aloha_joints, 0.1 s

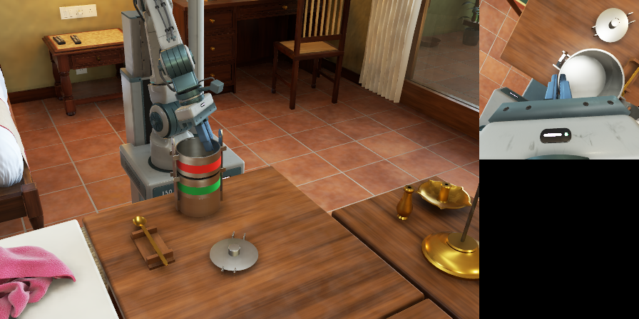R joints -14 -13 -27 124 15 54 -57, 414 -18 957, 31 22 -92, 59 -80 0, 4. Torso joints 330. Base. Camera 1378 -484 1530, -75 43 -50, 49 87 2
[-0.252, -0.228, -0.478, 2.168, 0.260, 0.935, -0.991, 0.04, 0.330, 0.000, 0.000, 0.000]

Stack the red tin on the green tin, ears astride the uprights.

[-0.252, -0.225, -0.480, 2.184, 0.263, 0.916, -0.999, 0.00, 0.330, 0.000, 0.000, 0.000]
